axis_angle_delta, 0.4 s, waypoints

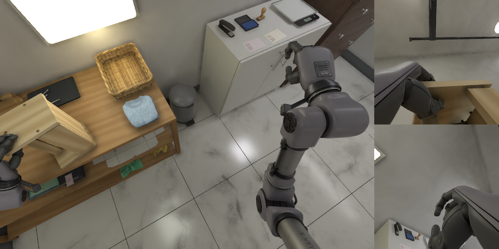R 581 -293 1210, 74 -4 -67, 67 9 74, 8, tips 15 30 108, 22 62 110, 5 43 74, -11 40 66, -27 38 59. L 399 579 1046, 98 -17 7, 8 3 -100, 8, tips 15 -35 124, 22 -59 125, 5 -58 125, -12 -58 121, -31 -59 109. Base. Head 0 66. Camera 219 0 1571, 41 0 -91, 0 -100 0

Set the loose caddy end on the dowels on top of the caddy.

right position: 0.0 0.0 0.0; gripper: 0.8; thumb: 0.0 0.0 0.0; index: 0.0 0.0 0.0; middle: 0.0 0.0 0.0; ring: 0.0 0.0 0.0; little: 0.0 0.0 -0.1
left position: 0.0 -0.1 -0.1; gripper: 1.0; thumb: 0.0 0.1 0.0; index: 0.0 -0.1 0.0; middle: 0.0 -0.1 0.0; ring: 0.0 -0.1 0.0; little: 0.0 -0.1 0.0
base: 0.0 0.0 0.0
